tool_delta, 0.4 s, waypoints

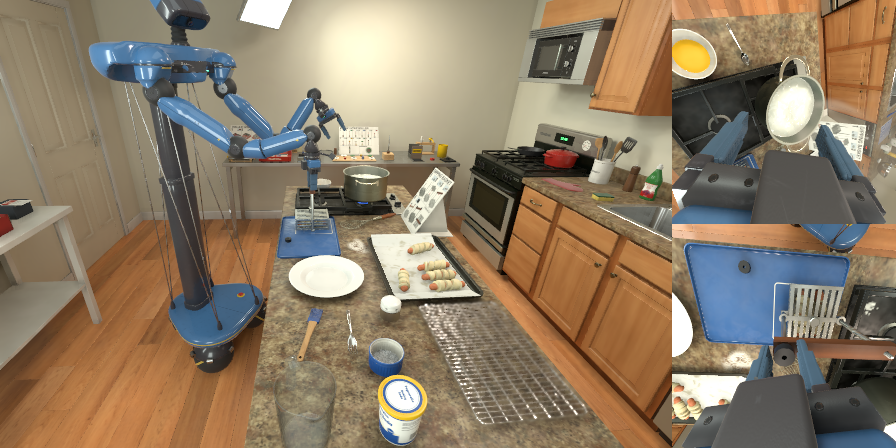R -94 465 1411, 0 100 0, -33 0 94, 35. L 8 310 1877, 53 85 3, 81 -50 -31, 94. Base. Camera 1601, 1 42 91, 100 -2 0

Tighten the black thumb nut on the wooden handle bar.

R500499501500500427500 L500500500 B500500500
